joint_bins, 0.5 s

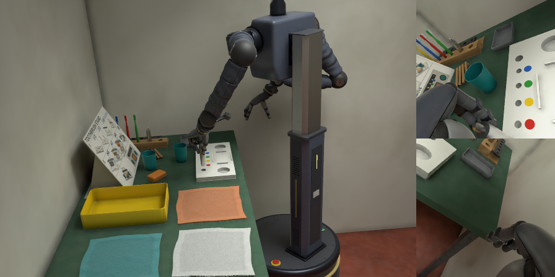R joints -21 29 -40 132 4 -60 4, 249 -60 84, 0 0 -100, 71 70 0, 96, tips 15 -12 123, 21 106 124, 4 106 125, -13 107 122, -28 104 102. L joints 80 140 -144 116 -11 15 57, 96 463 116, 6 -3 -100, -99 16 -6, 10, tips 15 -32 124, 25 -59 127, 4 -54 124, -11 -43 56, -22 -42 51. Torso joints 839. Base. Camera -1300 1572 906, 71 -59 -38, -66 -75 -7

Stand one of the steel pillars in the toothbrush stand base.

128 128 128 128 128 128 128 255 128 128 128 128 128 128 128 128 128 128 128 128 128 128 128 138 128 118 120 127 129 124 0 126 136 134 129 125 130 129 124 131 128 127 128 128 128 128 128 128 128 128
